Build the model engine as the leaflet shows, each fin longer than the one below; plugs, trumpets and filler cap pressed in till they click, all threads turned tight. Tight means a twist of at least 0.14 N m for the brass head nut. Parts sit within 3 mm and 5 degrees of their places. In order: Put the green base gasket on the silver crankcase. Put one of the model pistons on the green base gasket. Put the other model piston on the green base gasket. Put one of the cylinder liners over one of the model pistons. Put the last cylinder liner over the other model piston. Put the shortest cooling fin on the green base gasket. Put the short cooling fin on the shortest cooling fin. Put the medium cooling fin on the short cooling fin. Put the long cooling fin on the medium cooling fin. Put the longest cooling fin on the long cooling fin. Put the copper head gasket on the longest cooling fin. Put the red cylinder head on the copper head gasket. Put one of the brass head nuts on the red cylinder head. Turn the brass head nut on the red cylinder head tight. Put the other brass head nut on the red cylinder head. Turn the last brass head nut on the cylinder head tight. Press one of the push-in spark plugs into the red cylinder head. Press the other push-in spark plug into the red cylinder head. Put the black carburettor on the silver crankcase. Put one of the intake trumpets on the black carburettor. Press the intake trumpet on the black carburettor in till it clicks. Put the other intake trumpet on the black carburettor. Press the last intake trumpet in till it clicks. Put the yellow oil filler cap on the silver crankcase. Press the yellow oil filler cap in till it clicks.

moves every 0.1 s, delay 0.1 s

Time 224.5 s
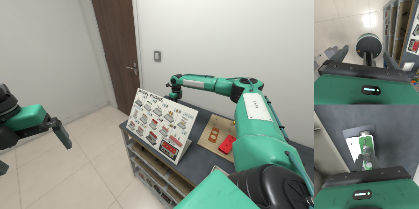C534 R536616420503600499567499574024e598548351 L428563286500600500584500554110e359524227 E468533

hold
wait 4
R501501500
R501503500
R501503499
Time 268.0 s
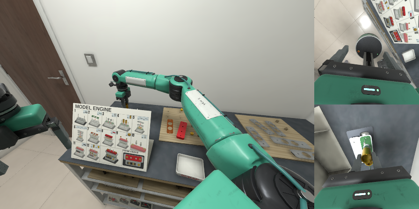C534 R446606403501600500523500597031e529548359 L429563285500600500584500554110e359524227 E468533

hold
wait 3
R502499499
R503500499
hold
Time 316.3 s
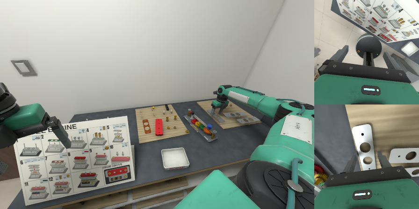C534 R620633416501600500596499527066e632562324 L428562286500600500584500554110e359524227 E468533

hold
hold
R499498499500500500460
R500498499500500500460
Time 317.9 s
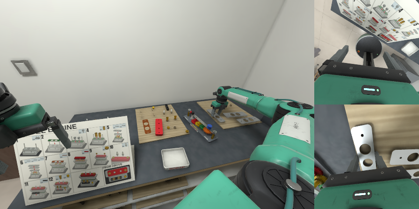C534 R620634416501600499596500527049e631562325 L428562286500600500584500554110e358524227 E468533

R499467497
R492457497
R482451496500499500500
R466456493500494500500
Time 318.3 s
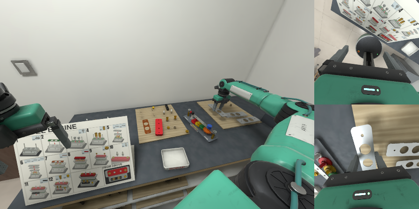C534 R618618416501600500596500527049e633561323 L428562286500600500584500554110e358524227 E468533

R452465489500489500500
R445472488500489500500
R443477487500492500500
R441482487499494500500
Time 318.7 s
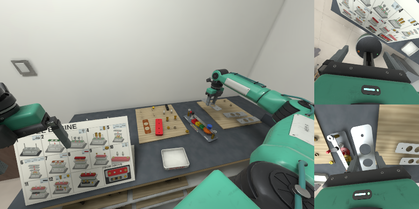C534 R597604412501600500592499540049e632560324 L428562286500600500584500554110e359524227 E468533

R439486487499494500500
R439491487500492500500e484494518 Le500501501
R439493486500490501500e482492519
R439493486500485501500
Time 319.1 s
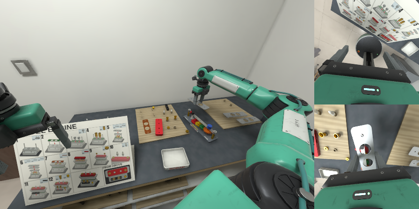C534 R570599406502600500587498550049e626558331 L428562286500600500584500554110e359524227 E468533

R439496487500481501500
R438498487500482501500
R438499487500485500500
R438499486500487500500
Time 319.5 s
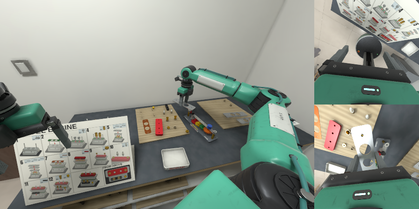C534 R547598402501600500573499568049e617556340 L428562286500600500584500554110e359524227 E468533

R439498486500488501500e464494524
R440498487500488501500e461491523
R439498487500489500500
R439498487500489500500
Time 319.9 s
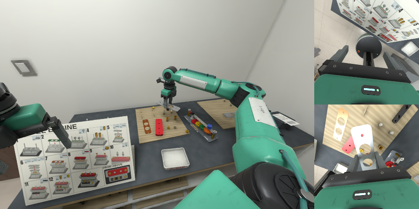C534 R516598395501600500557500582049e601554351 L428562286500600500584500554110e359524227 E468533

R439498486500488501500
R439499486500488501500
R439499487500489500500e448497514
R439498487501489500500e446494511
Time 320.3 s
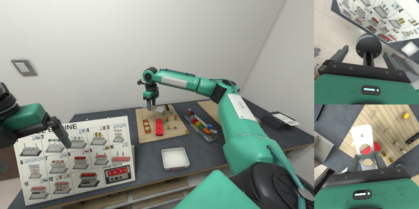C534 R489598390501600499541500591049e580553359 L428562286500600500584500554110e359524227 E468533

R440498487501488501500e445496508
R440499487500488501500e442498505
R439499487500488501500e442498501
R439498487501489501500
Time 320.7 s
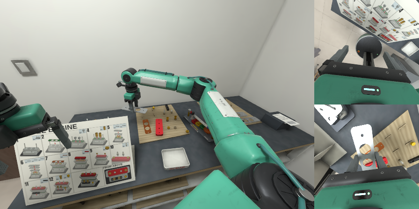C534 R462598384501600499524500597049e556551363 L428562286500600500584500554110e359524227 E468533

R439498487501489501500
R440499487500488500500
R441499487500488500500
R442499488501489501500e439499480
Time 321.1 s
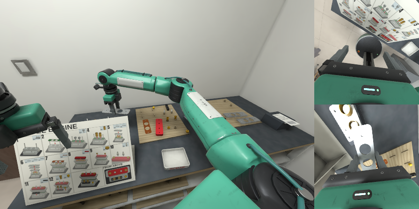C534 R435598379501600499506501600049e530551360 L429562285500600500584500554110e359524227 E468533

R446499489501489501500e442496475
R455498490501489501500
R464499493501490501500 L501499499
R470500495501493501500
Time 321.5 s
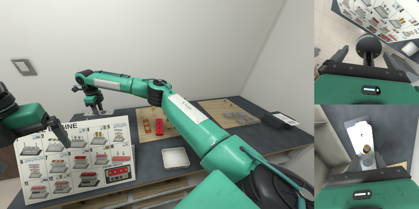C534 R415597374501600500491501600049e505549350 L429562285500600500584500554110e360523227 E468533

R475504495
R486507497
R497508499
R502505501
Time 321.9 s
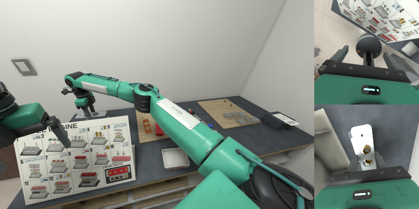C534 R403600372500600500485500599049e492551342 L429562285500600500584499554110e360523227 E468533

R503501500
R502499499
hold
hold
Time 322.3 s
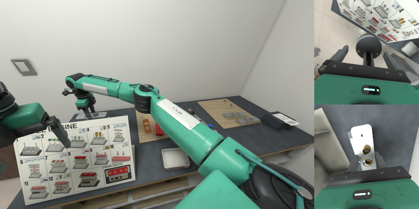C534 R403601372500600500485500599049e492552342 L429562285500600500584500554110e360523227 E468533

hold
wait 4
Re497494497
Re497491497
Re496490496
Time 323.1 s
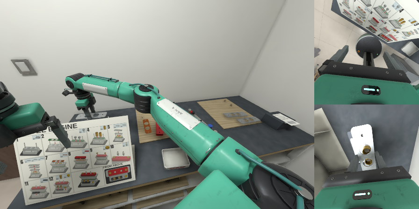C534 R403601372500600500485500599049e492551342 L429562285500600500584500554110e360523227 E468533

Re496492496
hold
hold
hold
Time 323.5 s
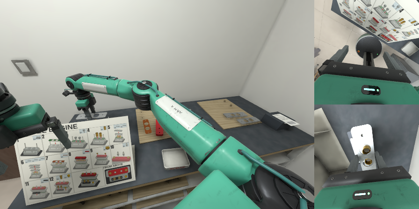C534 R403602372500600500485500599049e492548341 L429562285500600500584499554110e360524227 E468533

hold
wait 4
R506500500
R511501500
R514502501
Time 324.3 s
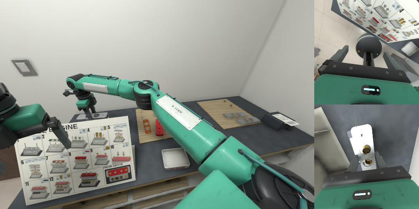C534 R405602373500600501485499599049e493548342 L429562285500600500584499554110e360524227 E468533

R514502500
R513502500e509498506
R510502500499501499500
R506503499
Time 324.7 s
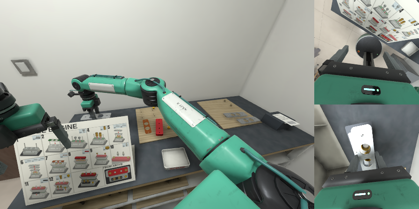C534 R409603373500600500485500599049e499546346 L429562285500600500584500554110e360523227 E468533

R503504499500500500500
R502503500
hold
hold
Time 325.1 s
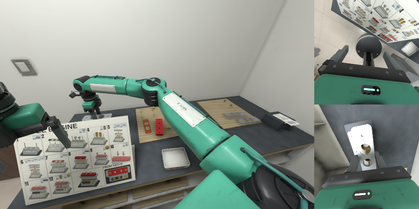C534 R410605373501600500485500599049e500547347 L429562285500600500584500554110e360523227 E468533

hold
R502504499
R502510499
R502517500
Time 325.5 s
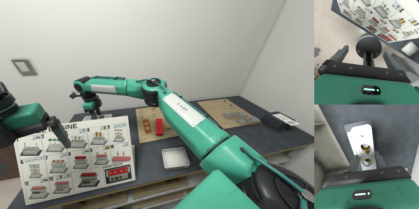C534 R410607373500600500485500599049e501547347 L429562285500600500584500554110e360523227 E468533

R502521500
R502519499
R502514499
R502509499
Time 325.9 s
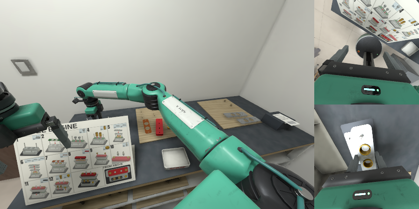C534 R410615373500600500485500599049e501552348 L429562285500600500584500554110e360523227 E468533

R502506500
R502502500
hold
hold
R502500499500500500513
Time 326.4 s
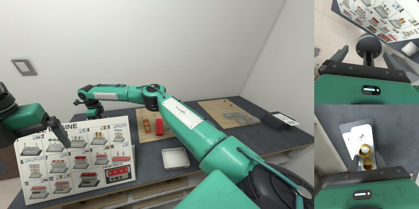C534 R410617373500600500485500599049e500554348 L429562285500600500584500554110e360523227 E468533

hold
hold
hold
R501495499
R501488499
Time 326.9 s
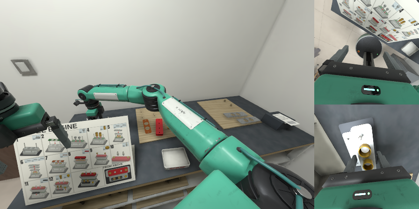C534 R410618373501600500485500599062e500554348 L429562285500600500584500554110e360523227 E468533

R501477499e497488497
R501467499e497483496
R510463503500503500500e505483501
R526467508500508500500e522483510
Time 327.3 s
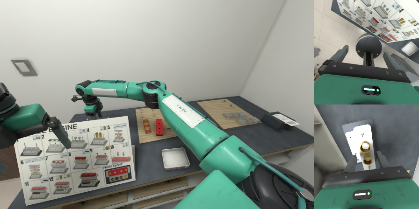C534 R410611373500600500486500599062e501549347 L429562285500600500584500554110e360524227 E468533

R542476515500513500500e538484517
R553489519500516500500
R559497520499517500500
R560500518499515500500e554499517
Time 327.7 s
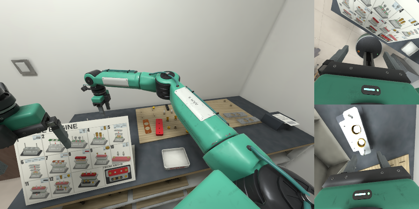C534 R426599379500600501504499600062e517542355 L429562285500600500584499554110e360524227 E468533

R561499517500515500500e556497513
R561499515500517500500e555498509
R561500513499520500500e554499505
R561500512499523499500e551501502
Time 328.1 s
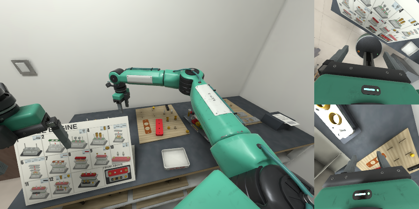C534 R452599387500600500528500596062e543540361 L429562285500600500584500554110e359524227 E468533

R562499512499525499500e551501499
R562499512500525500500e551501496
R561499511500523500500e550503493
R560500510499521499500e548505490
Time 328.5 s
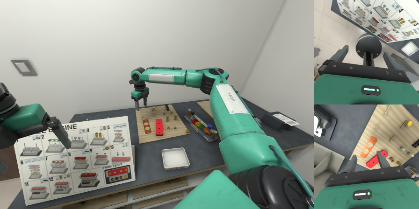C534 R479599393499600500561500579062e568540360 L428562285500600500584500554110e359524226 E468533

R560499510499520499500e545505488
R560499510500520499500e544506486
R561499510500519500500e543507484
R561499510500519500500e541507482
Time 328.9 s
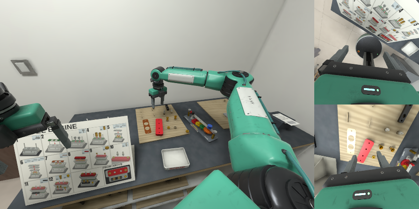C534 R506599398500600500583500556062e590542354 L428562286500600500584500554110e359524227 E468533

R561499509500520499500
R560499507500520499500
R560499506500520500500
R561499505500520500500
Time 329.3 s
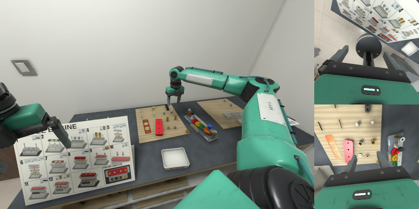C534 R533599403500600500596500529062e608547345 L428562286500600500584500554110e359524227 E468533

R561499505500520499500
R561499504500520499500
R561499503500520500500
R561499501500520500500
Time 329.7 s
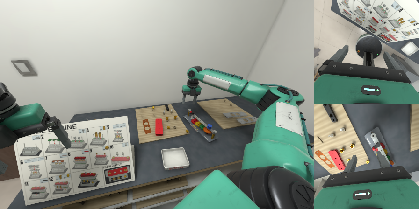C534 R560599405500600500600500498062e622553335 L428562286500600500584500554110e359524227 E468533

R561498501500520499500
R561498501500520499500
R561499501500520500500
R561500500500521500500
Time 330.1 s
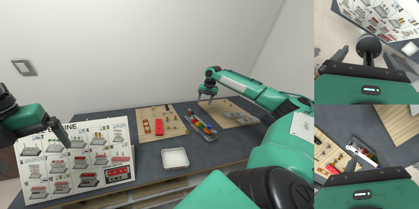C534 R588599407500600500594500467062e632558324 L428562286500600500584500554110e359524227 E468533

R560499500500522499500
R561499500500523499500
R561501499500525499500
R561502499500526499500
